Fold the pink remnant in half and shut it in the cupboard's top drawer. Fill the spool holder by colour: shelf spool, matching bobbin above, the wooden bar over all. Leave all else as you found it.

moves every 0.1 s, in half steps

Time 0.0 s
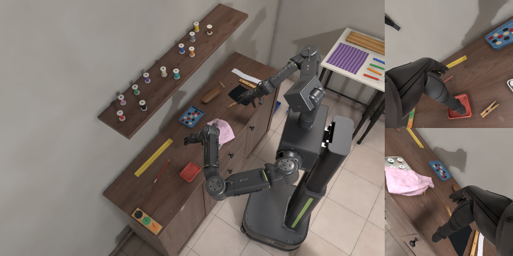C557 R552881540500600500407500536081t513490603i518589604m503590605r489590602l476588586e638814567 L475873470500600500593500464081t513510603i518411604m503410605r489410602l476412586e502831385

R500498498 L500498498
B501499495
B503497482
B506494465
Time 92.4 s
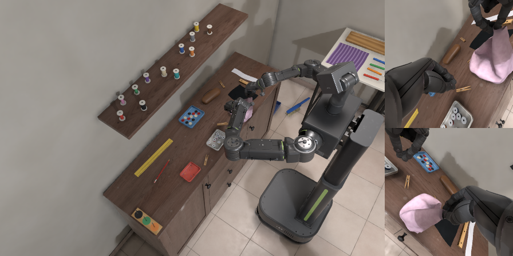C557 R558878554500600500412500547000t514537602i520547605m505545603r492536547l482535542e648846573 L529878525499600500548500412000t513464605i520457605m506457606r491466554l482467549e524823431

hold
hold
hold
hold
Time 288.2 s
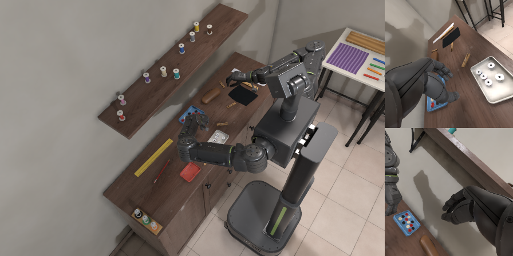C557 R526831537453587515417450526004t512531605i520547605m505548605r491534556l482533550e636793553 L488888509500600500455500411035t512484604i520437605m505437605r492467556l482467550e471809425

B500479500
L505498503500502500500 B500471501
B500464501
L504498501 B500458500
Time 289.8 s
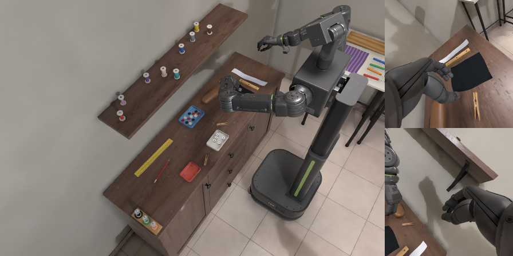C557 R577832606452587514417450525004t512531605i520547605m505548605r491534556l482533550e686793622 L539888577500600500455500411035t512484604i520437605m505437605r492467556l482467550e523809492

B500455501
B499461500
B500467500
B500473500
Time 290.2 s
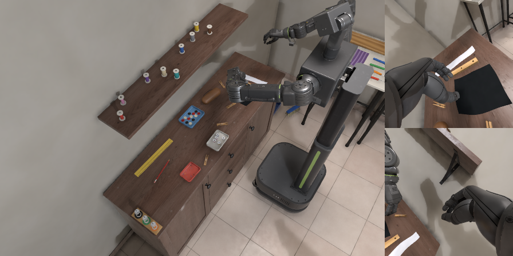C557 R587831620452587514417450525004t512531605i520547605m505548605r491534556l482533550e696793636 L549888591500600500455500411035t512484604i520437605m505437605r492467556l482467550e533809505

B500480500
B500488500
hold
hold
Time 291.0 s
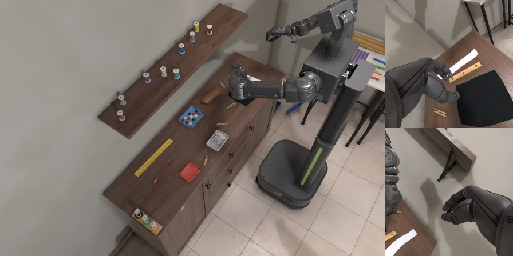C557 R590831624452587515417450525004t512531605i520547605m505548605r491534556l482533550e700793640 L552888595500600500455500411035t512484604i520437605m505437605r492467556l482467550e537809510

hold
hold
hold
L507510506500514500500
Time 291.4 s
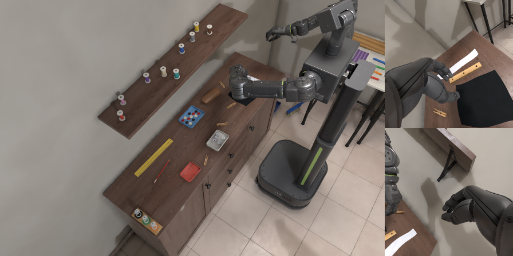C557 R590831624452587514417450525004t512531605i520547605m505548605r491534556l482533550e700793640 L552888595500600500455500411035t512484604i520437605m505437605r492467556l482467550e537809510

L518522519500526500500
L533542534500528500500
L542558547502522500500
L550570557502514500500
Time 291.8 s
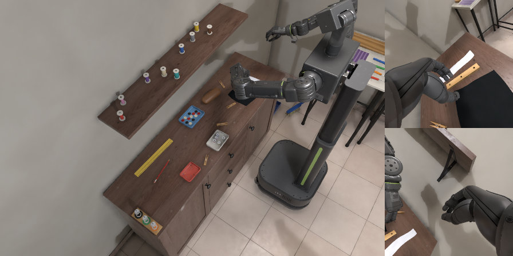C557 R590831624452587515417450525004t512531605i520547605m505548605r491534556l482533550e700793640 L557894601500600500443500418035t513484604i520437605m505437605r492467556l482467550e542817517

L552572559502510500500
L546562550
L536548539
L522528522
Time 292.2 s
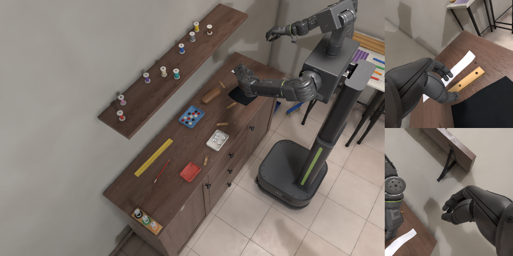C557 R590832624452587515417450525004t512531605i520547605m505548605r491534556l482533550e700793640 L564905610501600500439500421035t513484604i520437605m505437605r492467556l482467550e555826528

hold
hold
hold
hold
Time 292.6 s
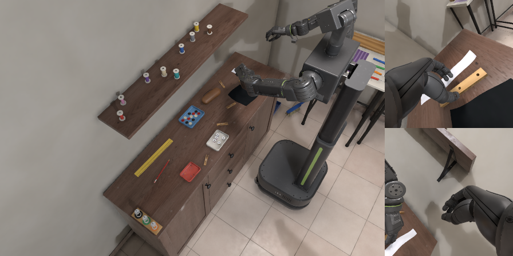C557 R590831624452587515417450525004t512531605i520547605m505548605r491534556l482533550e700793640 L565907611500600500439500421035t513484604i520437605m505437605r492467556l482467550e558828530

hold
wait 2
L499498494
hold
hold
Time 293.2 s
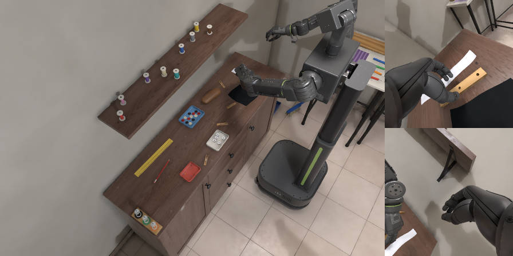C557 R590831624452587514417450525004t512531605i520547605m505548605r491534556l482533550e700793640 L565907611500600500439500420035t513484604i520437605m505437605r492467556l482467550e558828529

hold
hold
L502514500500502500500
L501530502
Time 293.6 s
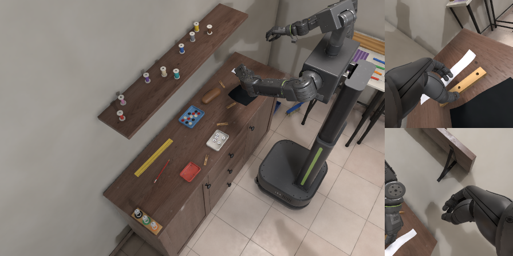C557 R590831624452587515417450525004t512531605i520547605m505548605r491534556l482533550e700793640 L565908611500600500439500421035t513484604i520437605m505437605r492467556l482467550e558828530

L504540501
L502542499
L500538500500500502500
L501534496
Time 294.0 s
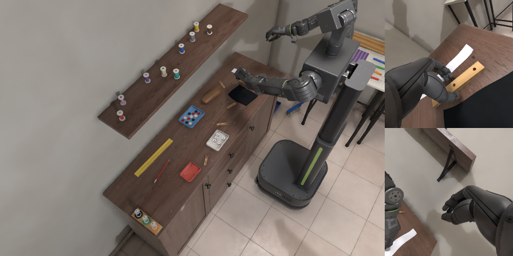C557 R590831624452587515417450525004t512531605i520547605m505548605r491534556l482533550e700793640 L565916612500600500438500421035t513484604i520437605m505437605r492467556l482467550e568832535

L505522495
hold
hold
L501500494
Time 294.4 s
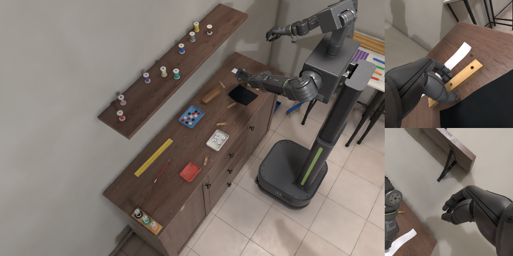C557 R590831624452587515417450525004t512531605i520547605m505548605r491534556l482533550e700793640 L566917612500600500439500421035t512485604i520437605m505437605r492467556l482467550e575832540

hold
hold
Lt500494500i500505500m500505500
Lt500489500i500511500m500511500
Lt500488500i500512500m500512500
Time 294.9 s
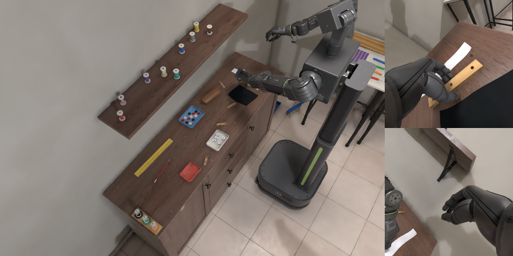C557 R590831624452587514417450525004t512531605i520547605m505548605r491534556l482533550e700793640 L566917612500600500438500421029t512482605i520440605m505441605r492467556l482467550e575832540

Lt500495500i500505500m500503500
Lt501492498i499503499m500502499r500500499l500500499
Lt502485495i499504498m500505497r500500497l501500498
Lt502482494i499507497m500508496
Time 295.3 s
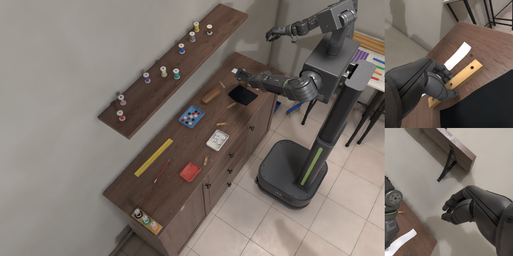C557 R590831624452587514417450525004t512531605i520547605m505548605r491534556l482533550e700793640 L566917612500600500438499421018t513476604i520446605m505446605r492467555l482467550e575832540

Ll501500498
Li499508498m499509497r500500498l501500498
Lt501484495m499508497r500500498
Lr500500498l500500498
hold
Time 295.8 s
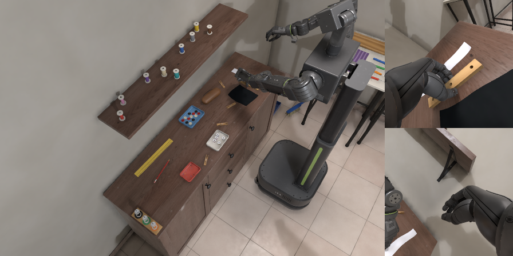C557 R590831624452587515417450525004t512531605i520547605m505548605r491534556l482533550e700793640 L566918612500600500438500421017t513476604i520446605m505446605r492467551l482467546e575832540

Lr500500498l500500498
hold
L501496496
L499478498r500499498l500499498
L499458496
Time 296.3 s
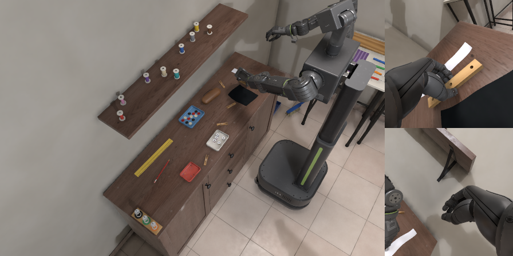C557 R590832624452587514417450525004t512531605i520547605m505548605r491534556l482533550e700793640 L565916612499600500439499421017t513476604i520446605m505446605r492466549l482467544e573832538

L500438492
L494418480500492498500
L487408466500484498500t501484495r500499499l500499499
L474420447500472498500
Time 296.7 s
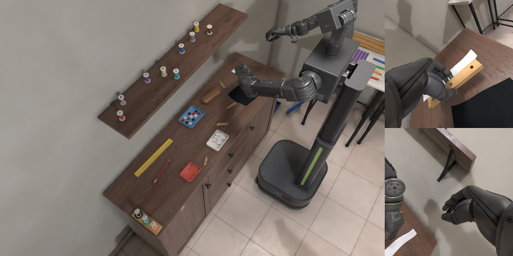C557 R590831624452587514417450525004t512531605i520547605m505548605r491534556l482533550e700793640 L564903609499600500443499418017t512476604i520446605m505446605r492466548l482466543e555827527

L465442432500462498500
L459462422500456498500e424438422
L457472420500454498500t501484495r499499500
L458478418500454498500
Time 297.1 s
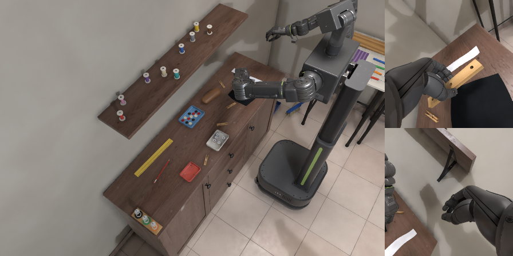C557 R590831624452587514417450525004t512531605i520547605m505548605r491534556l482533550e700793640 L556897597499600500465500406017t512476604i520446605m505446605r492465547l482465542e541816514

L458480418500454498500
L460480419499454498500
L459482421500452498500
L457482422500452498500
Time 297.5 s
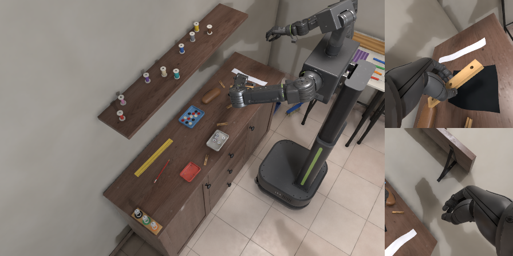C557 R590831624452587514417450525004t512531605i520547605m505548605r491534556l482533550e700793640 L549894584500600500492500400017t512476604i520446605m505446605r491464547l482465542e535813499

L453480421500452500500
L453480421500454500500
L453482421500454500500
L455482422500454500500
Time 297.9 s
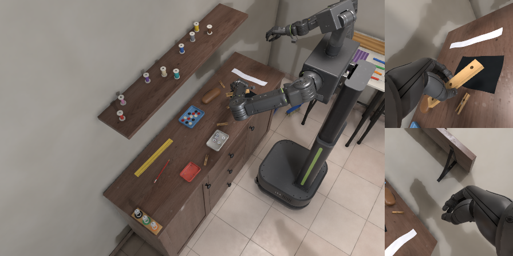C557 R590831624452587514417450525004t512531605i520547605m505548605r491534556l482533550e700793640 L541891571500600500520500402017t512476604i520446605m505446605r491464547l482465542e535815482

L455482422500452500500
L454482423500452500500e511494429
L454484423500454500500e511490435
L454484423500454500500e512490439
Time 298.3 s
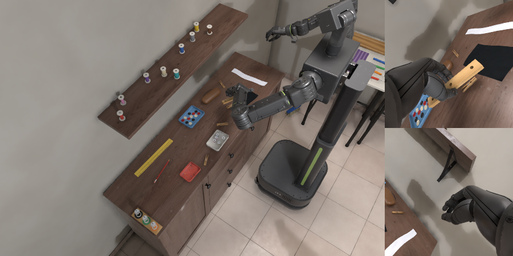C557 R590831624452587514417450525004t512531605i520547605m505548605r491534556l482533550e700793640 L533888558500600500546500411017t512476604i520446605m505446605r491464547l482465542e536815469

L456486424500454500500e514490442
L456486424500454500500e513488445
L461488429500458500500
L472492452500470502500
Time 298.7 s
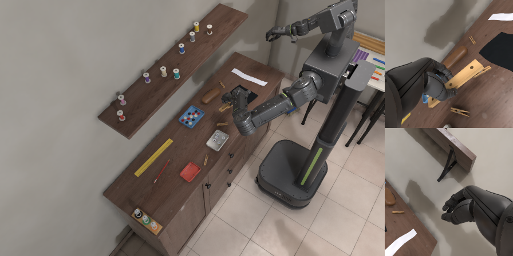C557 R590831624452587514417450525004t512531605i520547605m505548605r491534556l482533550e700793640 L525886546501600501567500426017t512476604i520446605m505446605r491464547l482465542e539813459

L488496474
hold
hold
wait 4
L502500500
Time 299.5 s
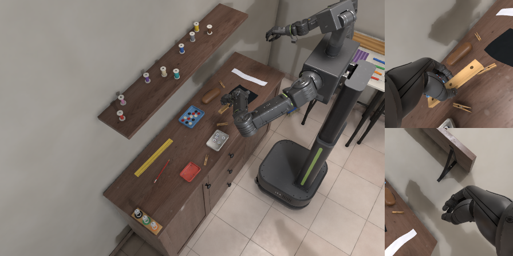C557 R590831624452587515417450525004t512531605i520547605m505548605r491534556l482533550e700793640 L524886544500600500570500429017t512476604i520446605m505446605r491464547l482465542e539813457

hold
L502500500
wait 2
L488496474500484500500
L473494450500468500500
